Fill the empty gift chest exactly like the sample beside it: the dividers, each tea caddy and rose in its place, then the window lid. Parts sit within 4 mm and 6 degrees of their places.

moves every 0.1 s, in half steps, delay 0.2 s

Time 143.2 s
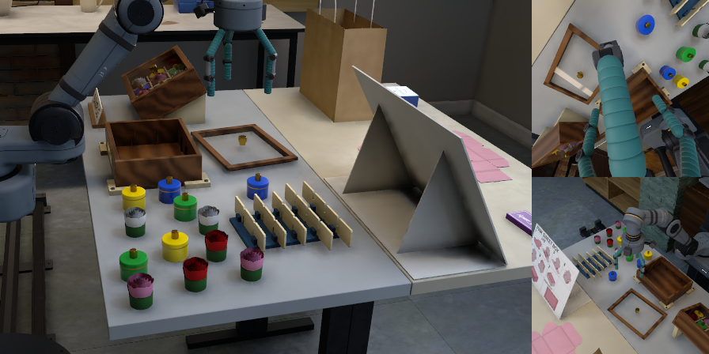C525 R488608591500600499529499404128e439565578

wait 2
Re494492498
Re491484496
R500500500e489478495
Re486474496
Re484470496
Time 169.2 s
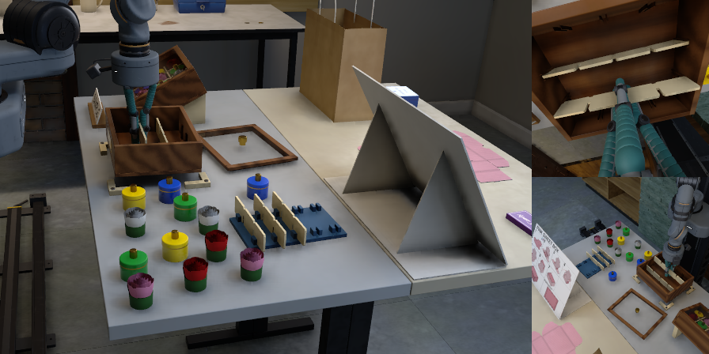C525 R434638591500600499574499433008e423508576

R500464500493500497500
R502470501489500495500
hold
hold
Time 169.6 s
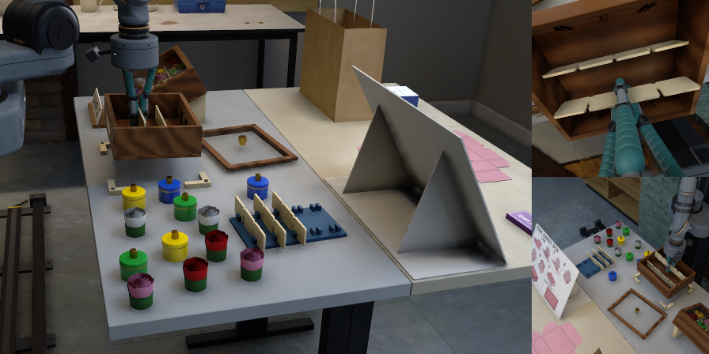C525 R434630591502600494574495433008e418504572

R501502498
hold
hold
hold
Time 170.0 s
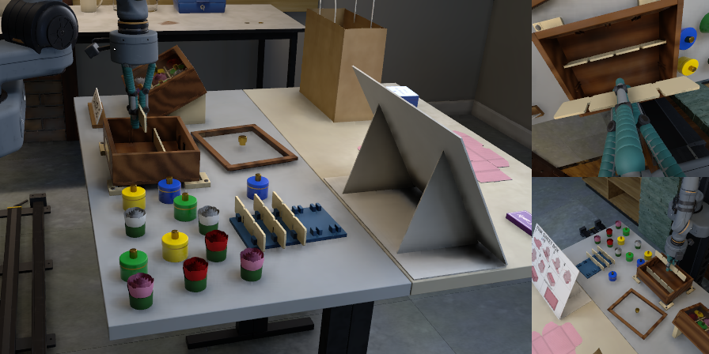C525 R434630590502600494574494433008e417504572

hold
hold
hold
hold
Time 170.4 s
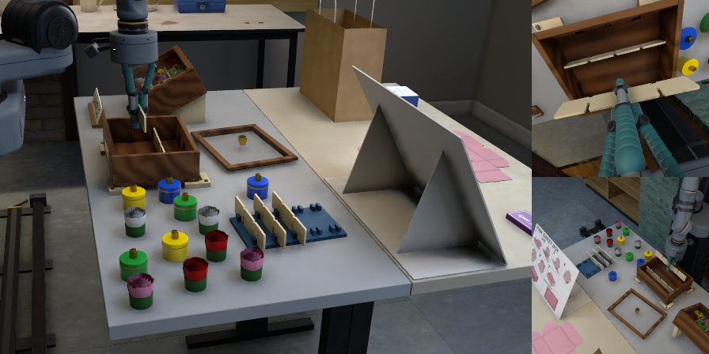C525 R434630590502600494574494433008e417504572

hold
hold
hold
R497500486500502500500
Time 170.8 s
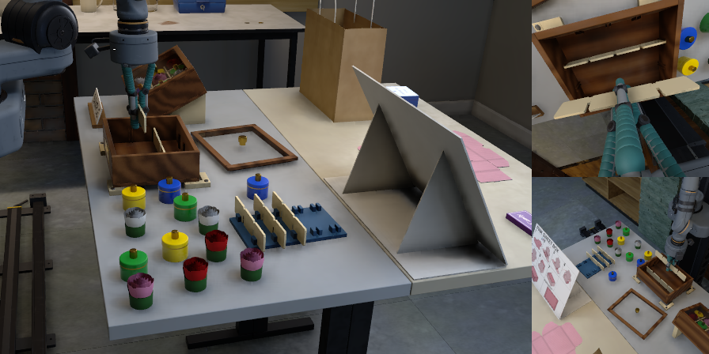C525 R434630590502600494574494433008e417504572

R496500474500506500500
R494498469502508501500e509496469
R492502466502506501500e516498457
R492504462502506501500e517502451
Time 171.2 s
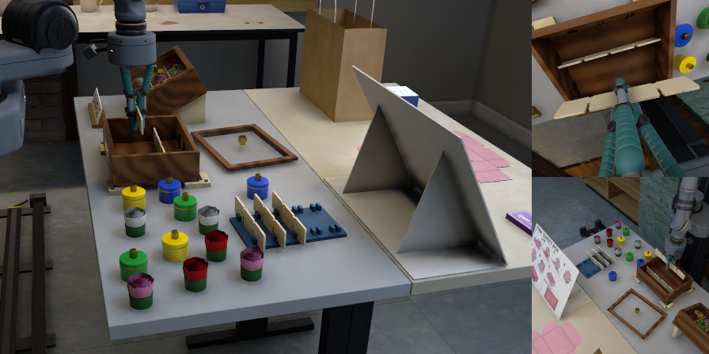C525 R433630586502600494572494431008e418503569

R489502459504508502500e512502446
R487500458503508503500e510500446
R487500458501508503500e507500447
R489500459501508503500e504502450
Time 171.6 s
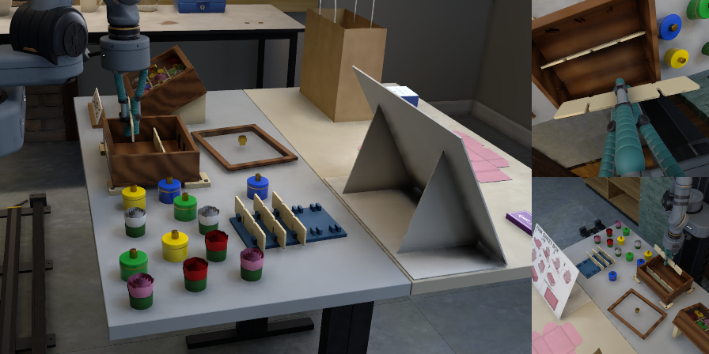C525 R431630577502600496568495427008e420503557

R487500458503508503500e500498448
R489500460504508502500e497500451
R489500459502508501500e495500450
R491498459502508501500e494500452
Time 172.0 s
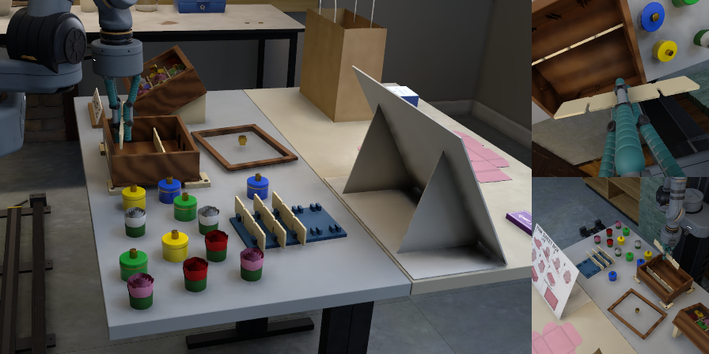C525 R429630568501600497563497422008e420503546

R491498459501508503500e495498455
R489500459501508503500e494502452
R489500459502508501500e488500456
R491504459502508501500e487504458
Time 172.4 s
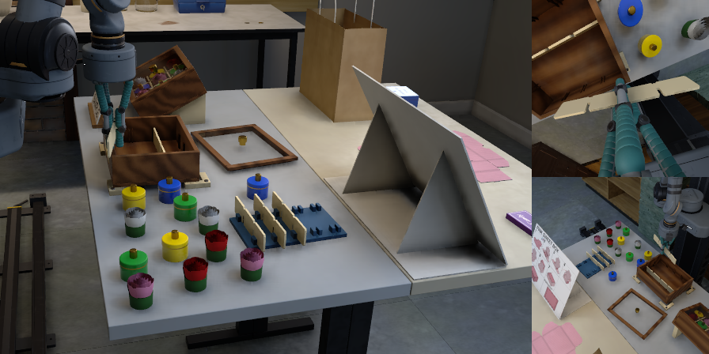C525 R427630559500600498558499419008e418503536

R491508464502506501500e492504468
R495518472501504503500e499512487
R499530487e506520507
R502532501e507524518
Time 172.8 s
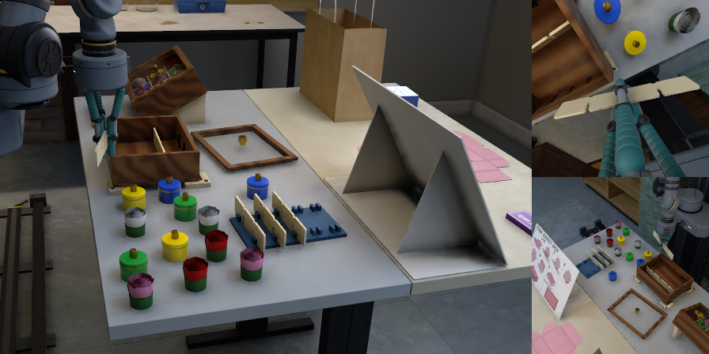C525 R425632551500600500554500416008e416504529

R504524510
R505512509
R503504503
hold
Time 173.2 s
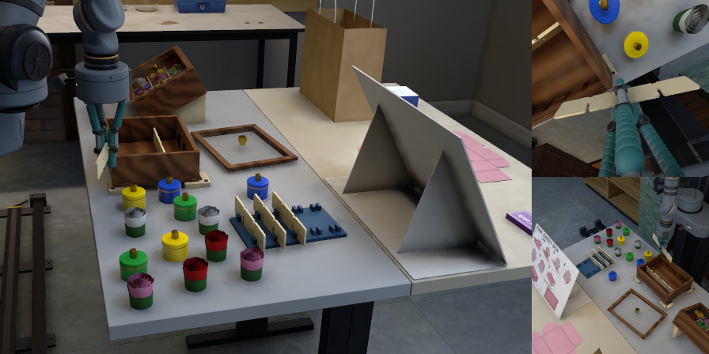C525 R426637552499600500554500416008e418509533

R500500500501500498500
hold
hold
hold
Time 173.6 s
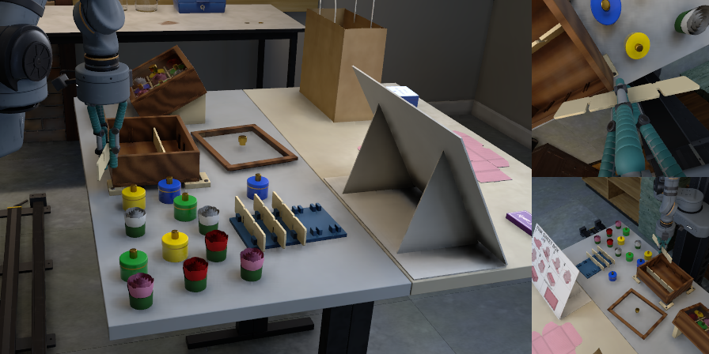C525 R426637552500600500554500416008e418509533

R502500505
R503500512e499506502
R503500512e499508502
R504500510e497508497
R504500510e497506497
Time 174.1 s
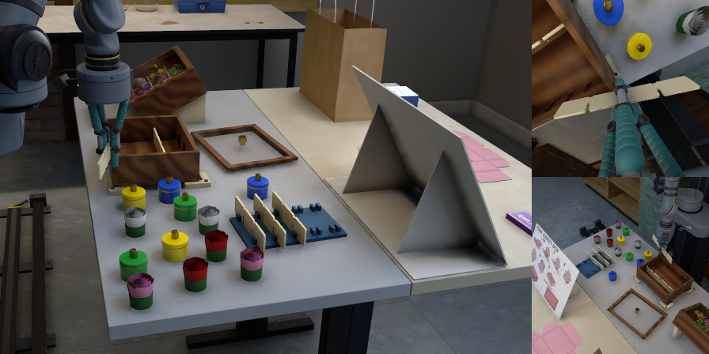C525 R426638554500600500554500416008e418509533

R504500510e504502506
R507500509e505500504
R507500509
R505500509
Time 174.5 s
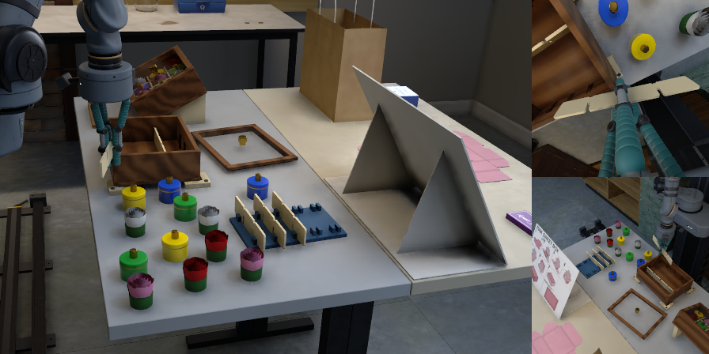C525 R427637555500600500554500416008e418510533

R503500508
hold
R501500507
hold
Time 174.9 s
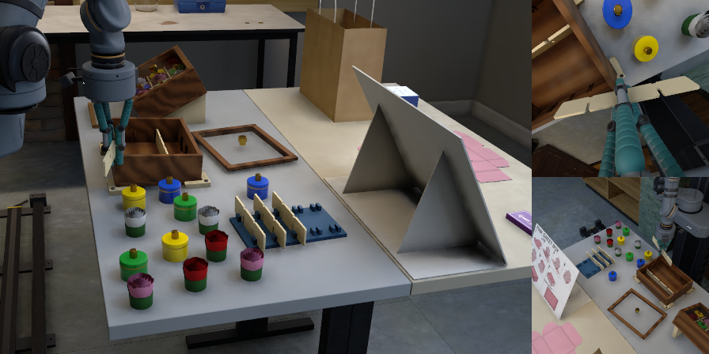C525 R428637556500600499554499416008e418510534

hold
R503500503
R504500502
R504498502
R506498502
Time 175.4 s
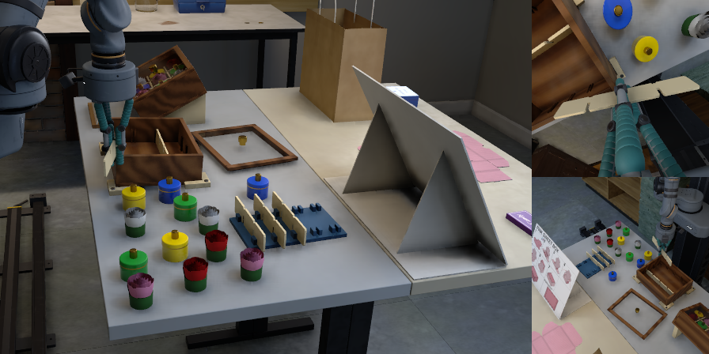C525 R428638556500600500554500416008e419510534

hold
hold
R504500502
R502500501
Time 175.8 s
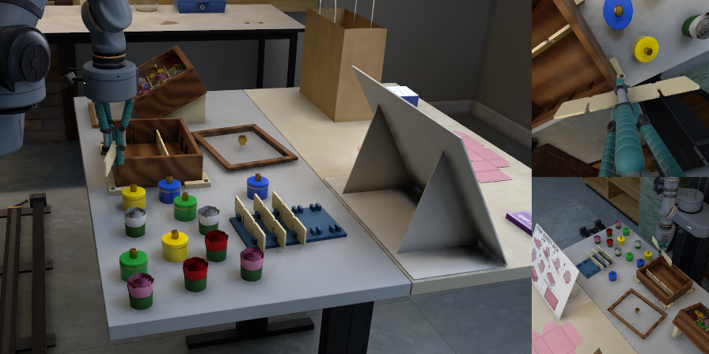C525 R428638556500600500554500416008e419510534

R501498498
R499498497
R496498498
R494500498
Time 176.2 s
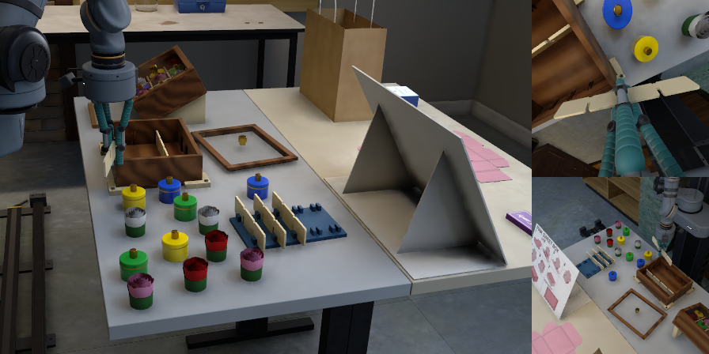C525 R428637556500600500554500416008e418510534

R492500494
R490500493
R493500495
hold
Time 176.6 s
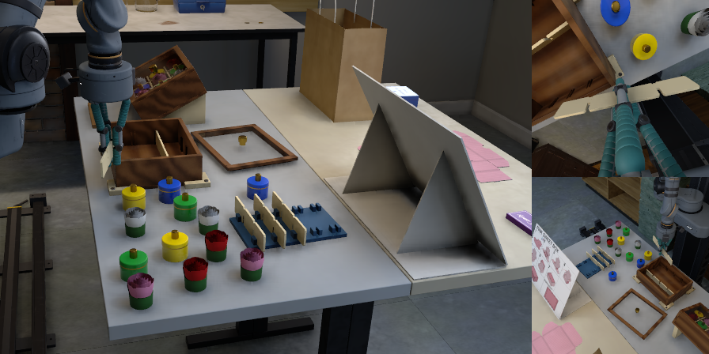C525 R426637555500600500554500416008e417510533

hold
R500486504
R499476513
R498480536499504502500
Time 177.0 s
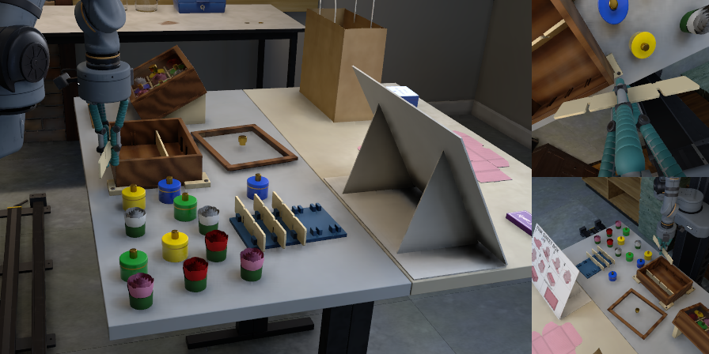C525 R426636555500600500554500416008e417509532

R498490560499508502500
R498498577500510500500
R496502585500510500500
R496500587500510500500
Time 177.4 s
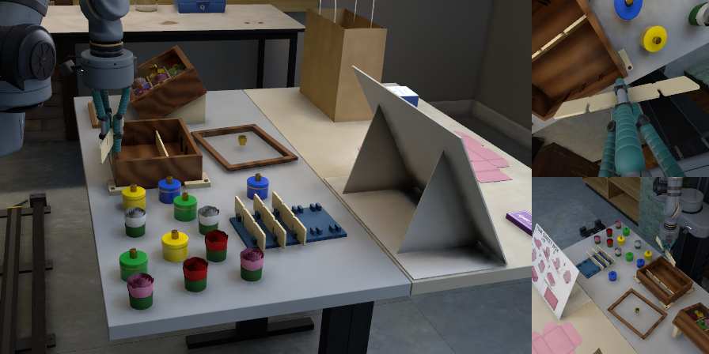C525 R426633567500600500550500413008e417509538

R498500586501510498500
R498502586503510499500
R499502584502510501500
R498508571
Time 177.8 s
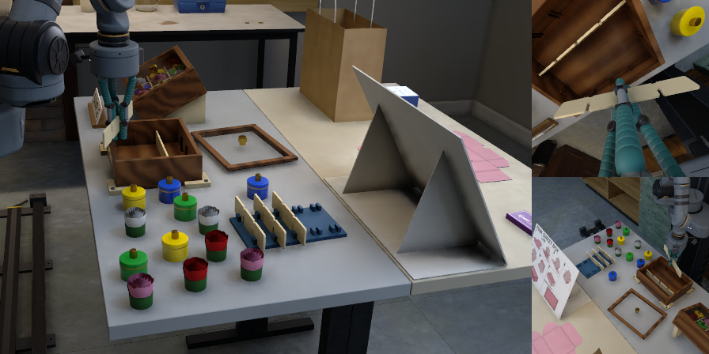C525 R425634586500600499543499410008e418514551

R500518552503504499500
R499528528
R499534508
R500530500
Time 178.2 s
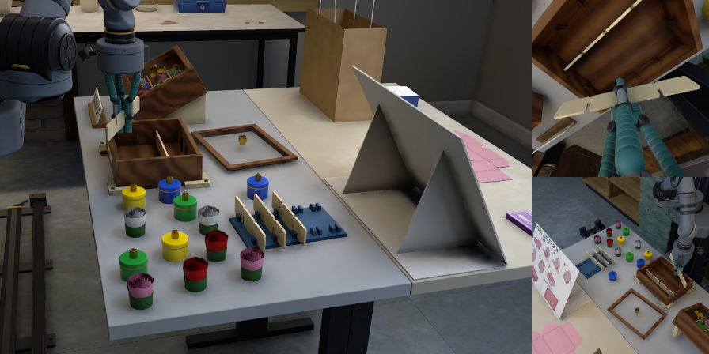C525 R425637598500600499539500408008e419519561

R500520500500500500500
hold
R500506500
hold
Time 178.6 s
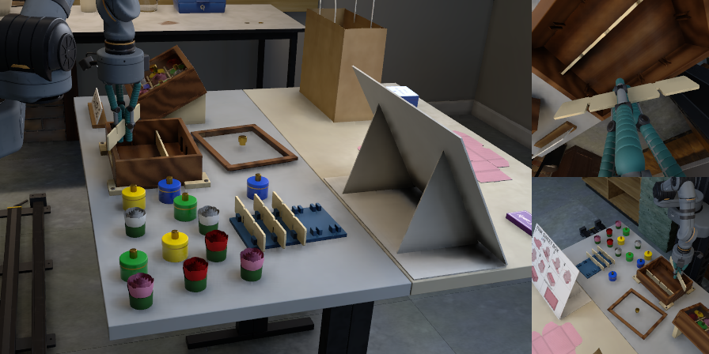C525 R425641598500600500539500408008e419521563

hold
R500504500
R500504500500500500510
R500504500500500500508
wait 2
R500498500
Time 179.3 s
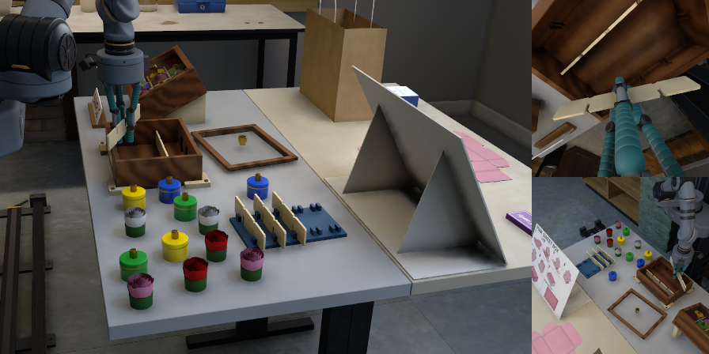C525 R425642598500600500539500408016e419522563

R500490500
R500482500
R501476498498500499500
R501476498
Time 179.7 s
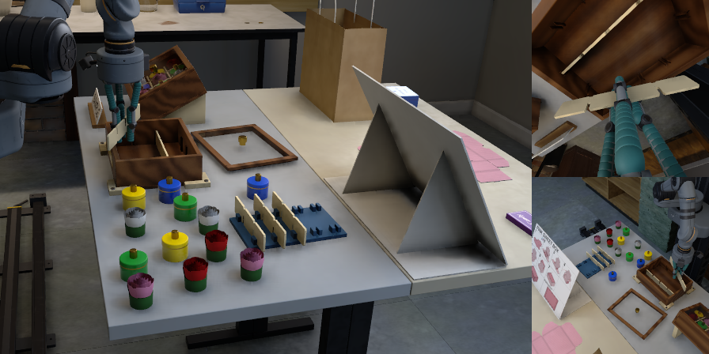C525 R425640598500600500539500408016e419520562

R500476500
R500480500497500501500
hold
R500498500
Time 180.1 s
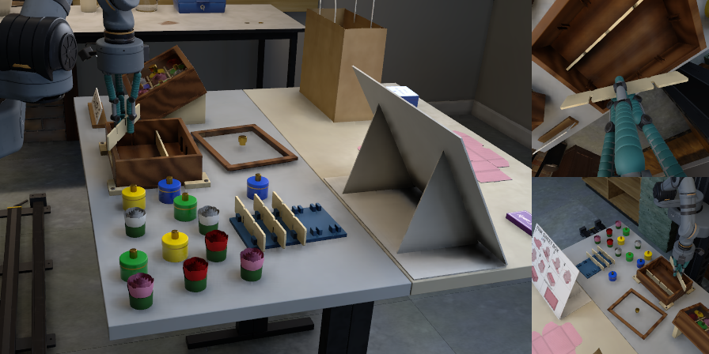C525 R425635598500600499539499408016e418517560

hold
R500500500500500500484
hold
hold
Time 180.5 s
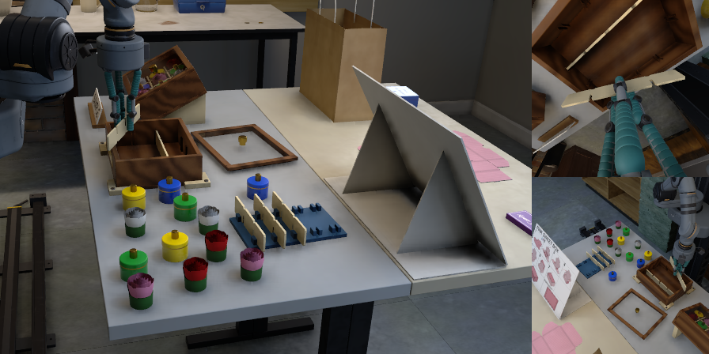C525 R425634598500600498539498408016e418517560

hold
hold
hold
hold
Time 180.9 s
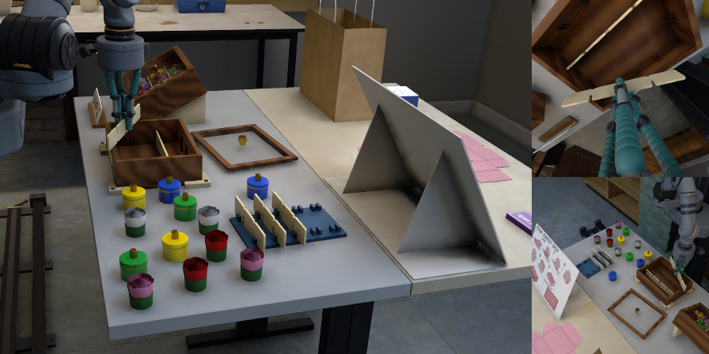C525 R425635598500600498539499408009e418517560

hold
R504488495
R510478491500498500500
R515480489500492500500
R519488486498484499500
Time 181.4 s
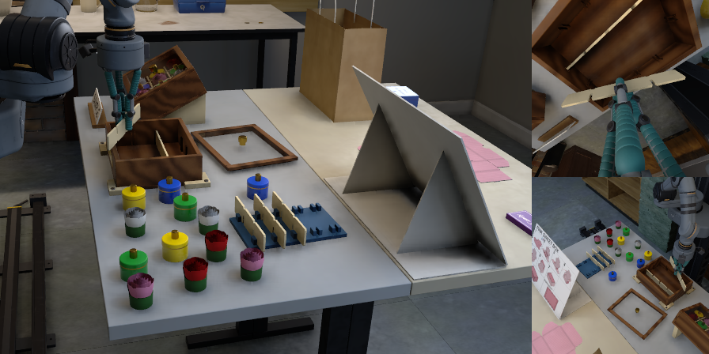C525 R426633597500600499539499408009e419516558

R519494486496476500500
R519498486494470500500
R519500486494468498500
R517500485496468498500
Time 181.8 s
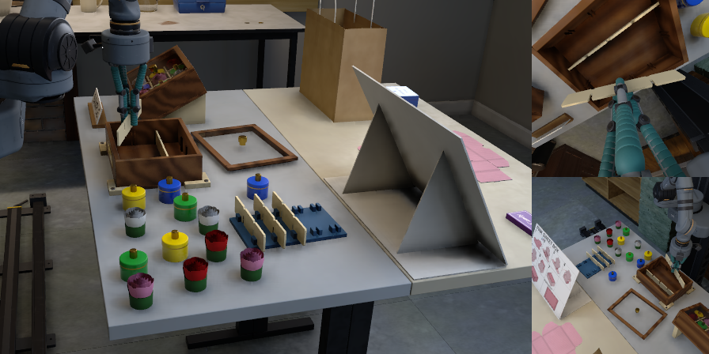C525 R430630594500600497552497415009e421515557

R516500487496470500500e507504494
R515500489496474500500
R509502493496484498500
hold
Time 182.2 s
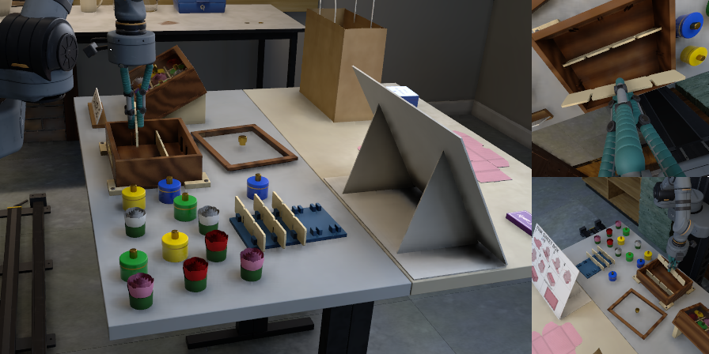C525 R434630591502600493571494430009e422515556

hold
hold
R499506497
R500512496500498500500
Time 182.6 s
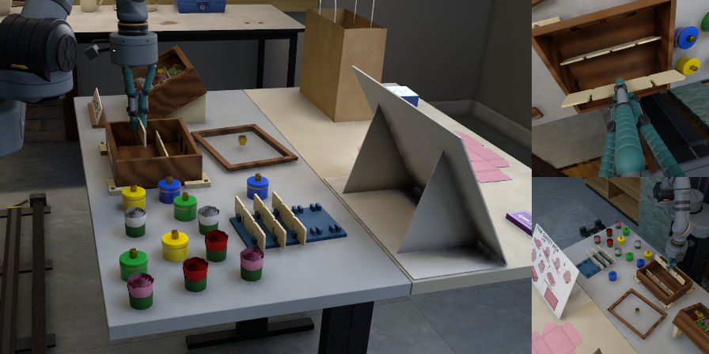C525 R434631591503600492574493433009e422515557

R499518497
R500518500500500500500
R498514504
R500510506
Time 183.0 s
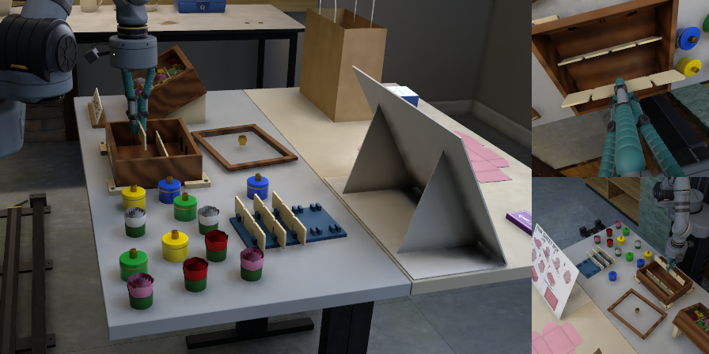C525 R434634590503600492574493434009e422517558

R499508502504500502500
R500506500508500501500
R501506498508500501500
R503506499507500503500
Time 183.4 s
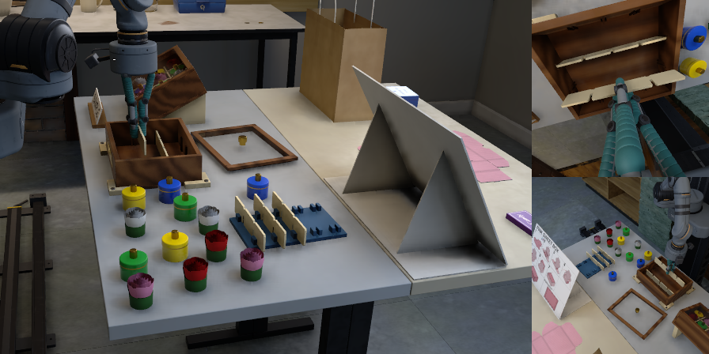C525 R434636591502600494574494433009e422518558

R501508498
hold
R501502498
hold
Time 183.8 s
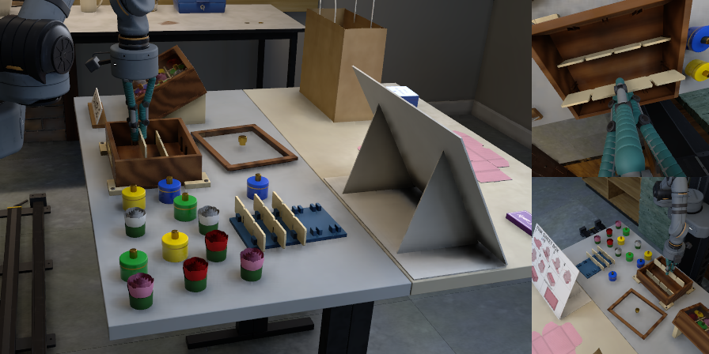C525 R434637591501600499575498433009e423518556

hold
R500506500
R498512499500502500500
R498516499
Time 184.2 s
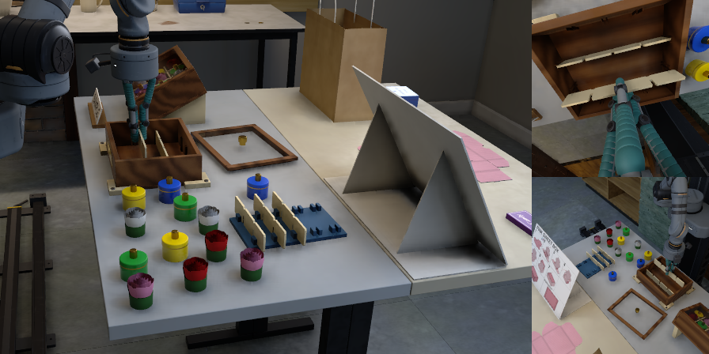C525 R434638591501600498574498433009e423518557

R500520500
R500520500
R500520500
R500524500
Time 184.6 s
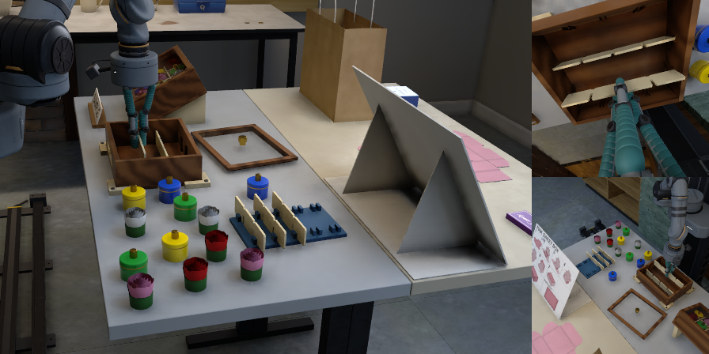C525 R434642590501600498574498433009e424521559

R500526500
R500524500
R500524500
R500518500
